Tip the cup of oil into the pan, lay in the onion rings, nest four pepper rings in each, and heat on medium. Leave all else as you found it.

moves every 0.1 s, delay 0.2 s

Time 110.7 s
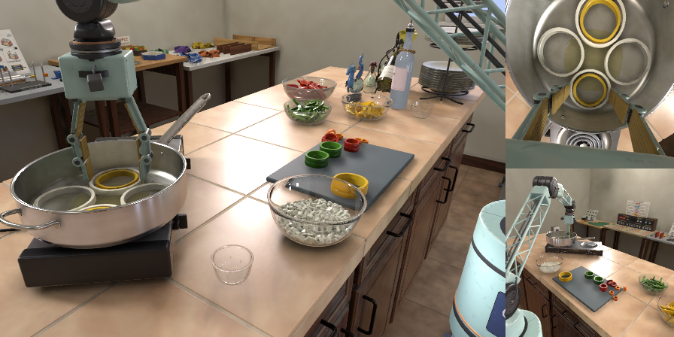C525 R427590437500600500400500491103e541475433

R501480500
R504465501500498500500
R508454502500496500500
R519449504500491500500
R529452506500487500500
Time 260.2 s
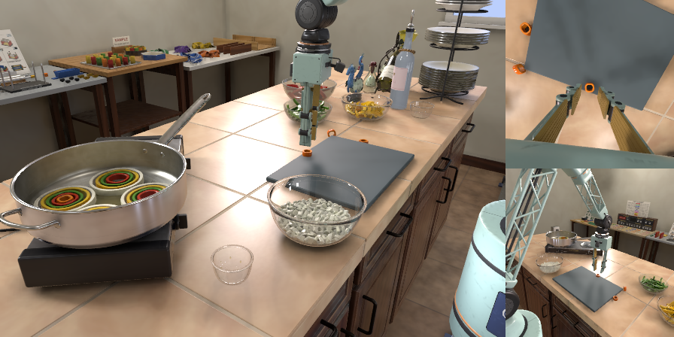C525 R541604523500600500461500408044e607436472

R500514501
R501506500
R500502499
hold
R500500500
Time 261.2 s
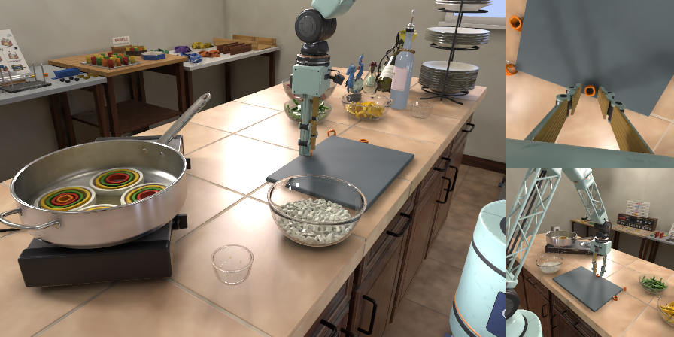C525 R541610523500600500461500408044e604438475

hold
hold
hold
hold
hold
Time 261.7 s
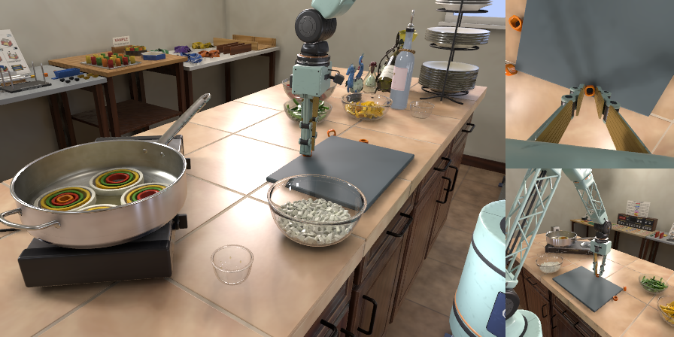C525 R541610523500600500461500408028e604438475

R498492498
R495482495
R488471486
R480466477500499500500
R473466469500497500500
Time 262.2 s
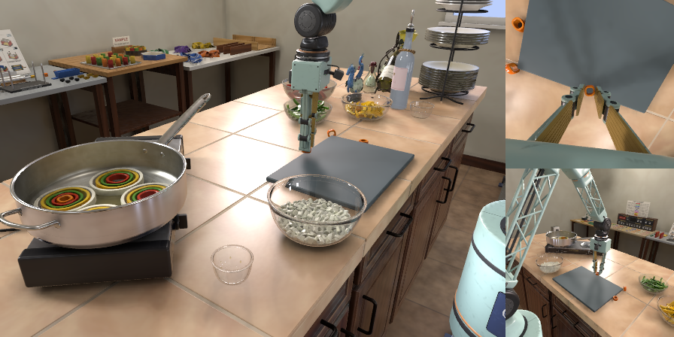C525 R539604521500600500460500408028e606435471

R469469465499495500500
R466473462498494500500
R465474460498494500500
R464476459498494500500
R464479459498494501500
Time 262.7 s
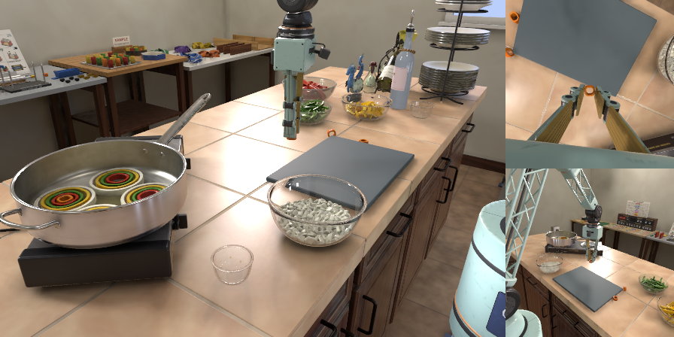C525 R525589505500600501467502406028e607433460

R463482459498493501500
R463482458498493501500
R462483458498493501500
R462484457498493501500
R462486457498493501500
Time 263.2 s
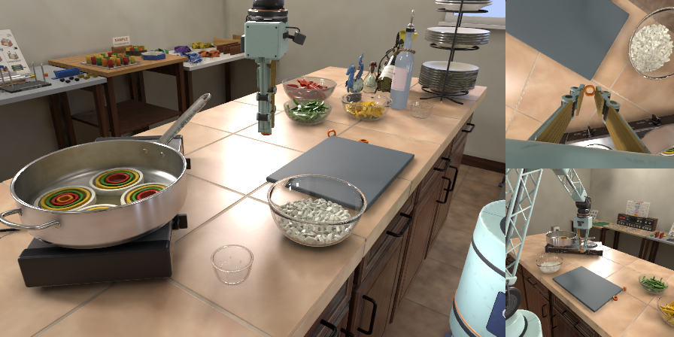C525 R504577481501600502479502402028e601433449

R462487457498494501500
R462488457499494501500
R462488457499493501500
R462488457498493501500
R462489457498493501500
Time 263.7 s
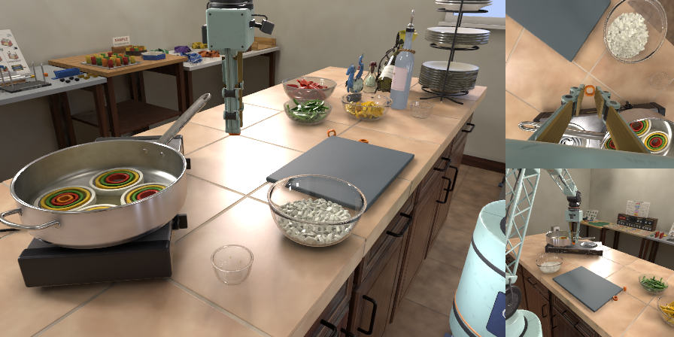C525 R485570460501600502490502400028e591437441

R462490457498493501500
R461492456499493501500
R461496456499494501500
R461501457499494501500
R462510459499494502500
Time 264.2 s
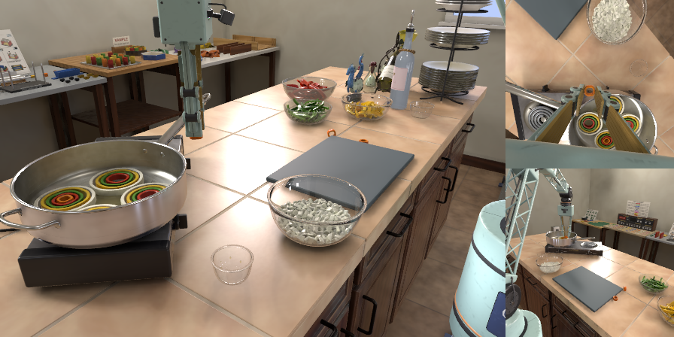C525 R468565440501600501501501400028e580442434

R465521462498495502500
R472534469
R480542479499499502500
R489538487499499502500
R494528494
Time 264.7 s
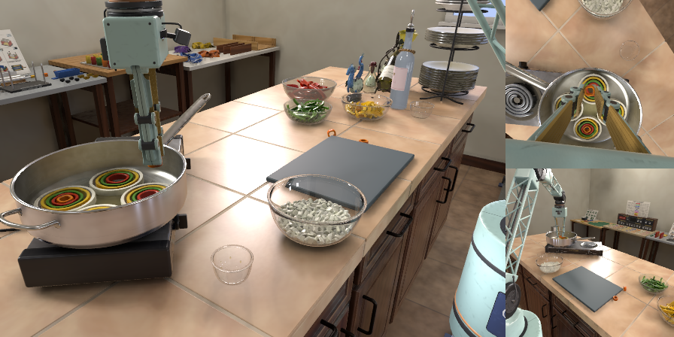C525 R450576420501600501508501400028e562455424

R498514498
hold
hold
hold
R499507500
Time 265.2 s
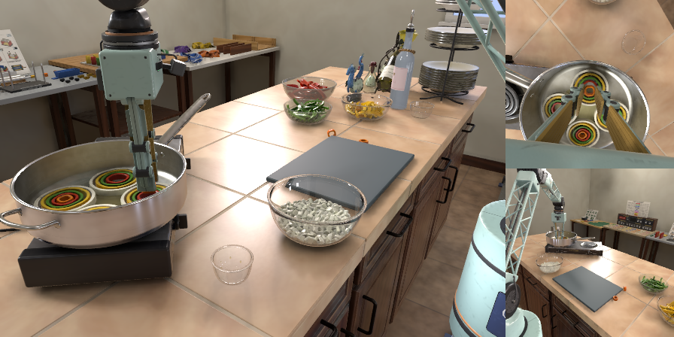C525 R449584418500600500509500400028e559457423

R499513500
R499515500
R501512500
R501507500
hold
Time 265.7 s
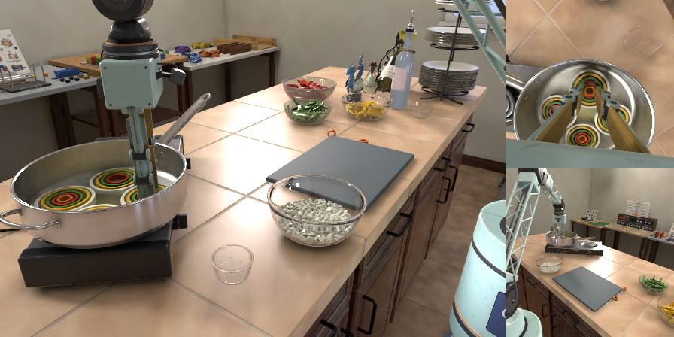C525 R449589418500600500509500400028e558459423

hold
hold
hold
hold
R500501500500500500516
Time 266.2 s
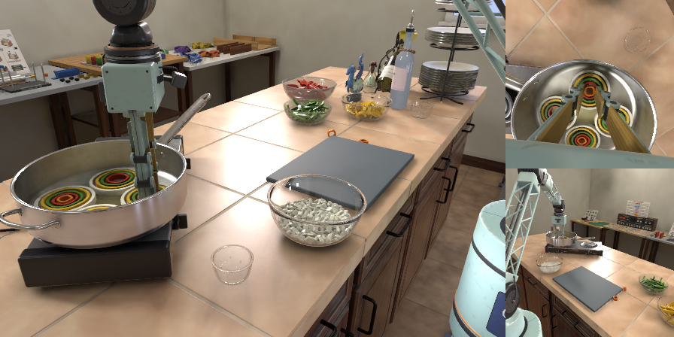C525 R449589418500600500509500400028e558459423

hold
hold
hold
R500500500
R500492501
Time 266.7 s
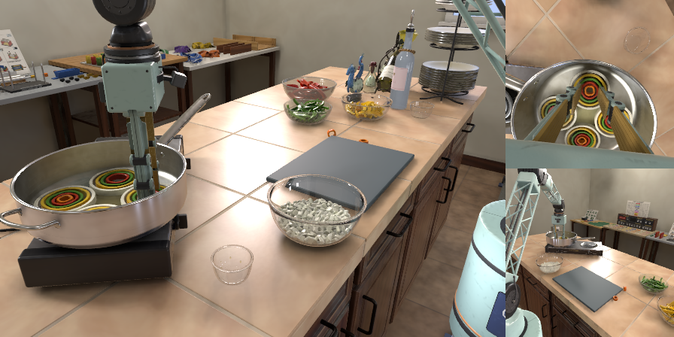C525 R449589418500600500509500400044e558459423

R500482501
R503466503500502500500
R506455505500503500500
R512449512500506500500
R519452519500509499500
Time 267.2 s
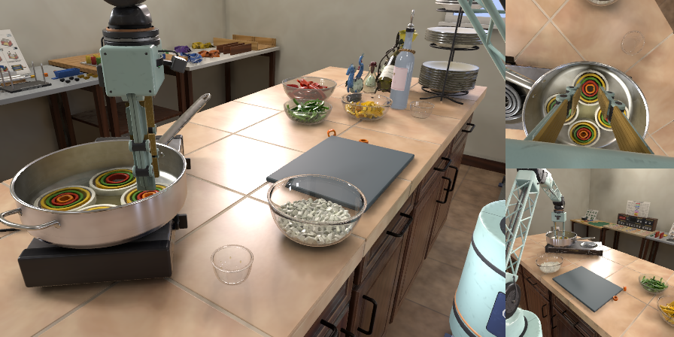C525 R450577419499600500507500400044e562455424

R527463527500513499500
R535473532500516499500
R539487537500518499500
R539498538500519499500
R539507538500520498500
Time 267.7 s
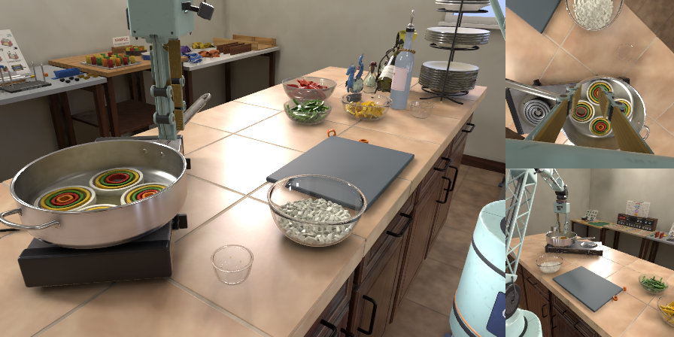C525 R464560433498600500483499401044e579443431

R540510537500520498500
R539513537501520498500
R540514538501520498500
R539514538501519498500
R538514537501519498500
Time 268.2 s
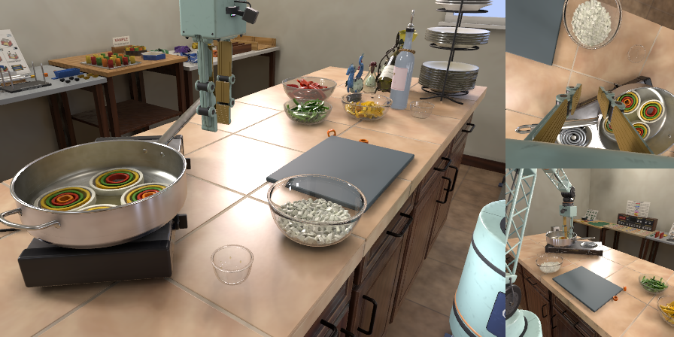C525 R483565450499600499453498412044e591437437

R538514536501519499500
R539514537502520499500
R539514538502520498500
R539514537501519498500
R538514537501519498500
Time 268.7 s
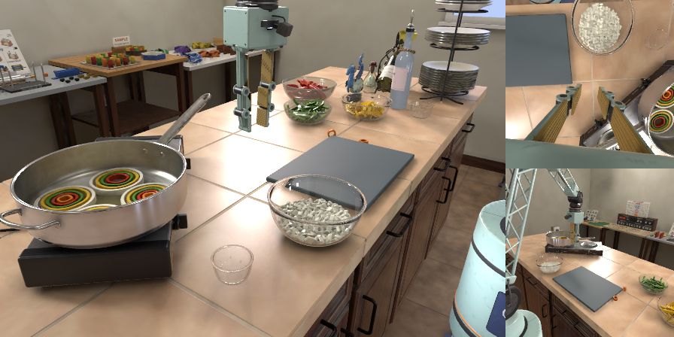C525 R502572470498600499425498434044e603432444

R539513537501519499500
R538514537502520499500
R539515537502520498500
R538514536502520498500
R539514537501519498500
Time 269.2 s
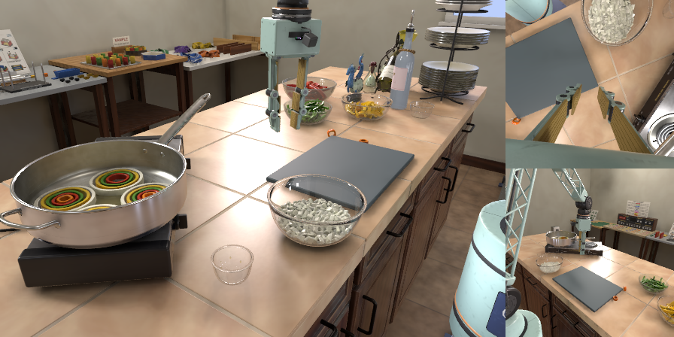C525 R524580490499600499406498467044e614428451

R539514537501519499500
R538515538502520499500
R539514537502520498500
R539514537502519498500
R539513537501519498500
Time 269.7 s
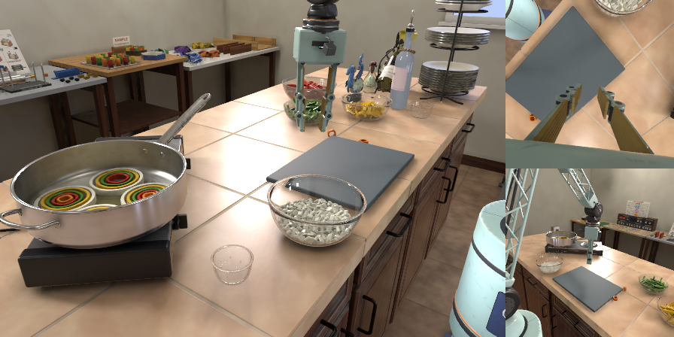C525 R542587507498600498400498498044e619428457

R538513537502519498500
R538513538502520498500
R539512538502520498500
R540510539502519498500
R541509539502517498500
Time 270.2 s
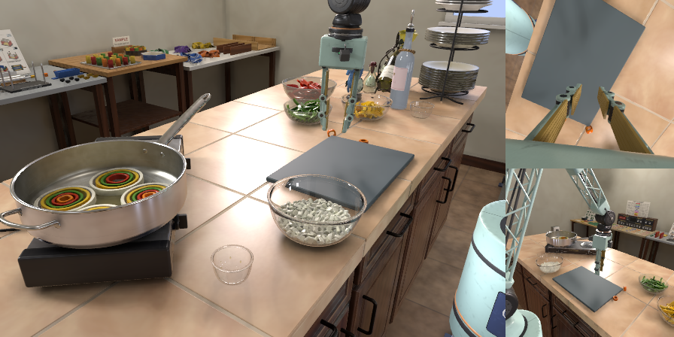C525 R564594528498600498407499536044e626429468

R541508540502514498500
R541507540502510498500
R539508538502506498500
R536511535502504498500
R526514526
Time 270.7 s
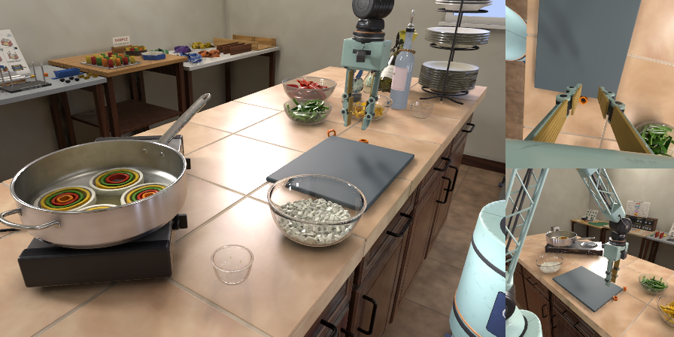C525 R585598548498600498417499556044e632430479

R515515515
R506510506
hold
hold
hold
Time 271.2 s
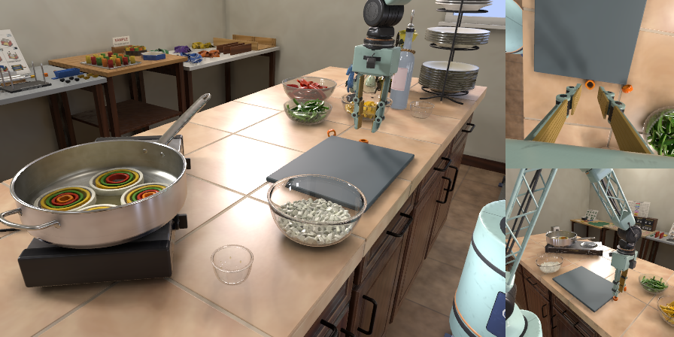C525 R593604556499600499418500558044e633433486

R500507501
R500513501
R500520501
R500521501
R500519501
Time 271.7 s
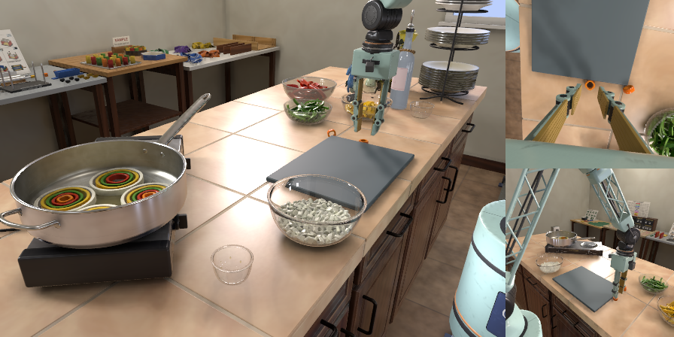C525 R593608556500600500418500557044e631434489

R500513500
R500506499
hold
hold
hold
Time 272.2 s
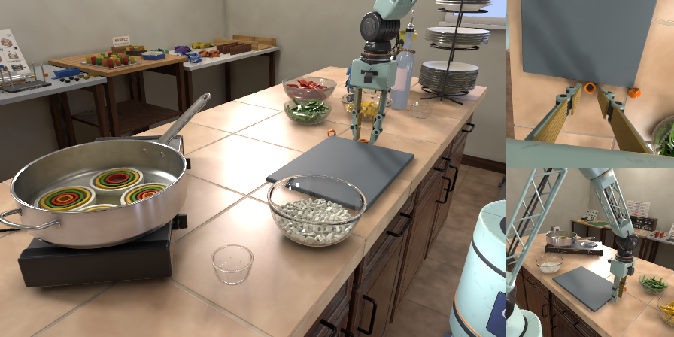C525 R593614556500600500418500557044e628436493

R500500500500500500479
hold
hold
hold
hold
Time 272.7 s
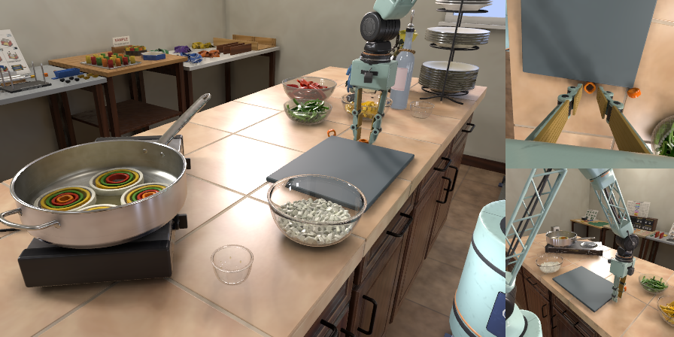C525 R593614556500600500418500557029e628436493

hold
R499496499
R497489497
R489481489
R478476479500499500500
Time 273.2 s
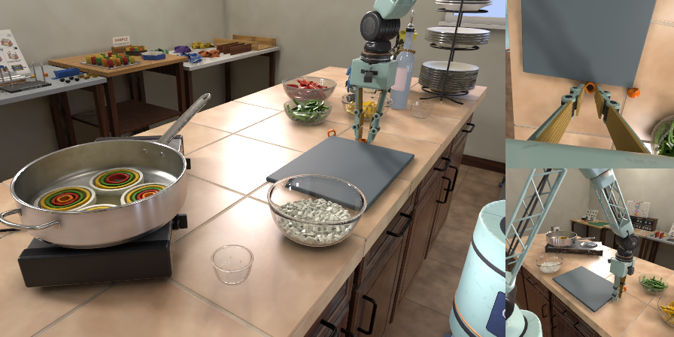C525 R592612555500600500418500558028e629435491

R469475470
R464478465499498500500
R462481463498497500500
R460484461498496501500
R460485461498495501500
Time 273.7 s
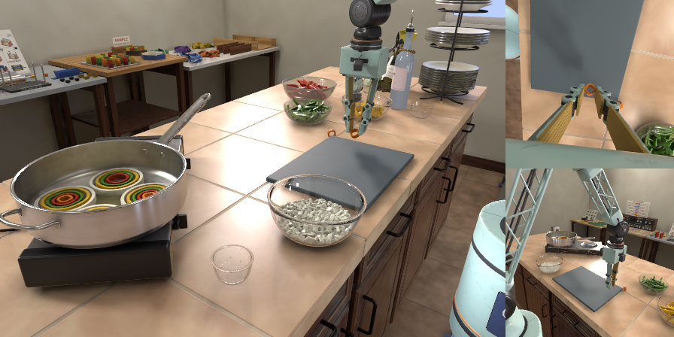C525 R577601541501600502417500555028e627430476

R460487462498494502500
R459487461498494502500
R459487461498494502500
R459487461498494502500
R460487461497493501500
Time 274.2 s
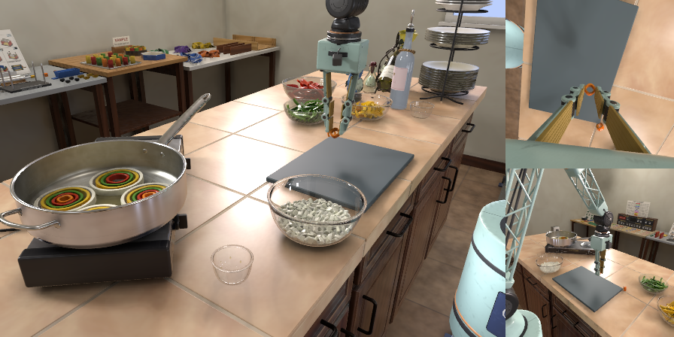C525 R559594523501600502412500548028e623429466

R460487461497493501500
R459487461497494501500
R459488461498494502500
R459488461498494502500
R460487461498494502500
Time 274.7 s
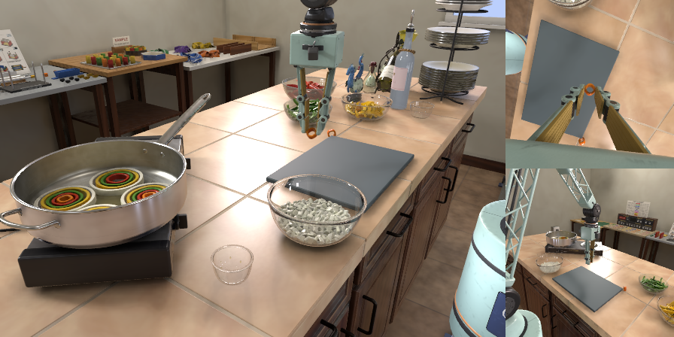C525 R539587503502600502408501538028e617428457

R459487460498494501500
R459487461498494501500
R459487461498494502500
R460487461498494502500
R460487461498494501500
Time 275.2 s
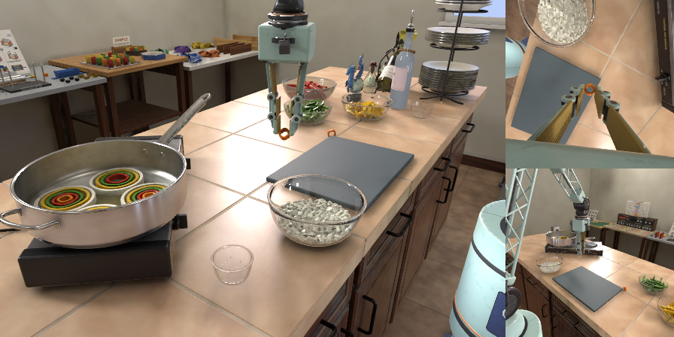C525 R518581484502600502404501528028e610430449

R459487461498494501500
R459487461498494501500
R460488461498494501500
R459488461498494501500
R459488461498494501500
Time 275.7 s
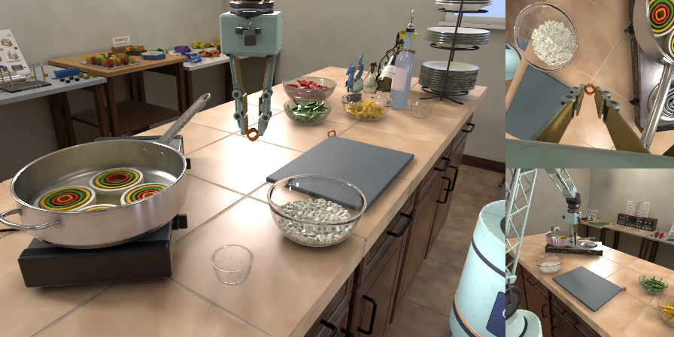C525 R498573464501600502402501518028e600433443

R459488461498494502500
R459489461499494502500
R459491461499494502500
R458494460499494501500
R457497460499494501500
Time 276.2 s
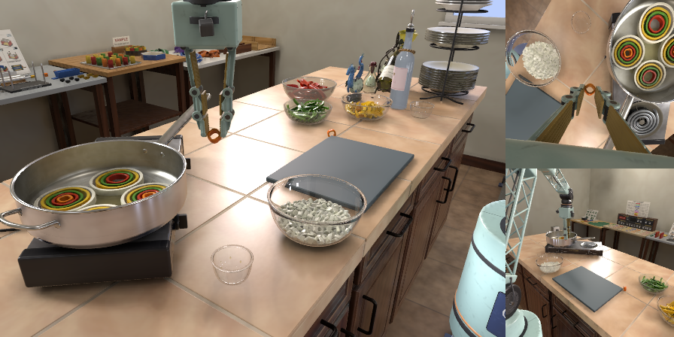C525 R477567444501600501400501508028e587438435

R457500460499494501500
R458504460499493502500
R459509460498494502500
R460514461499495502500
R460519462499496502500
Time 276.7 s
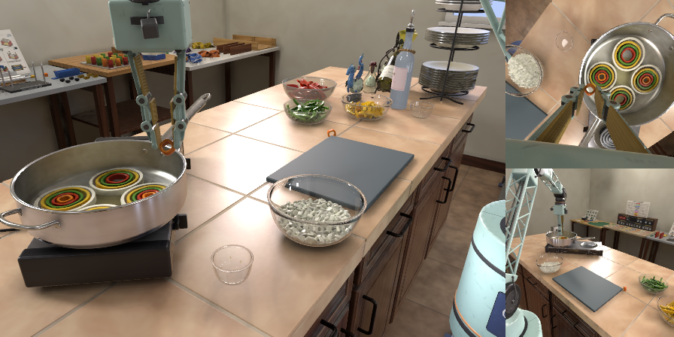C525 R454567421502600501400502496028e567451425

R461524463499497502500
R463527466499498502500
R466529468
R472526474499499502500
R481523482
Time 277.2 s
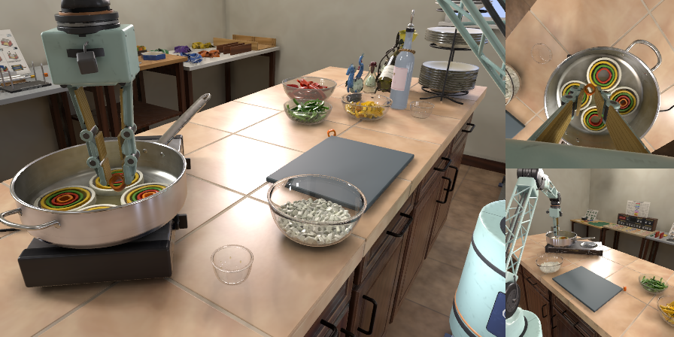C525 R437577405502600501400502492028e552465417

R490515491
R497507496
R499502500
hold
hold
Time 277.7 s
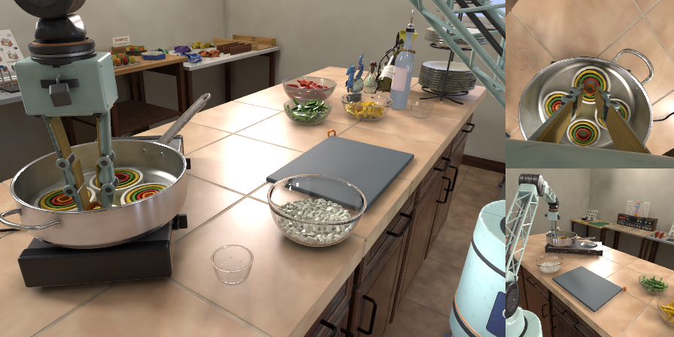C525 R430585398501600500400501491028e544473413

hold
hold
hold
hold
R499500501495500500500
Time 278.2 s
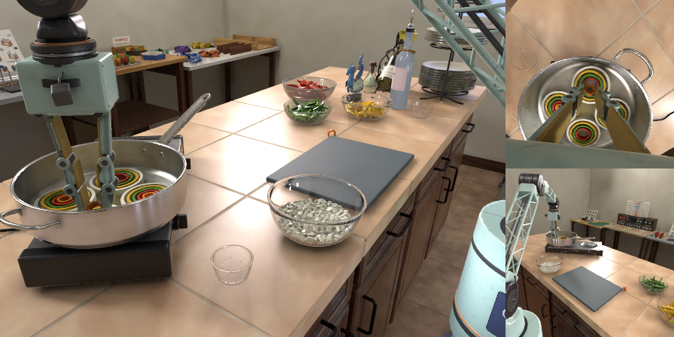C525 R430585399500600500400500491028e544473413

R499501502490500500500
R499501504484500499500
R500502503481500498500
R500502503479500498500
R499502502479500498500
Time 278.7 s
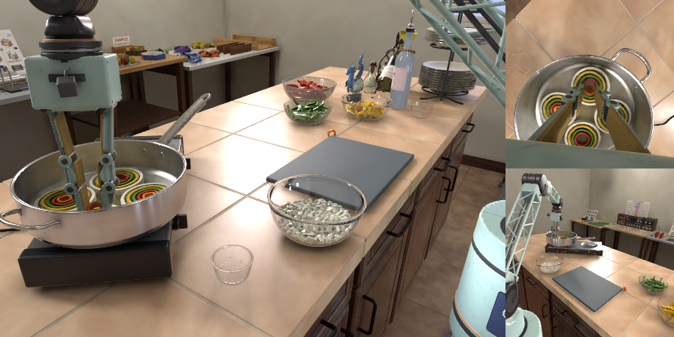C525 R430585399502599483400500491028e543473421

R499501502481500499500
R499501501483500499500
R500501501487500499500
R499502501490500499500
R500505500492500499500
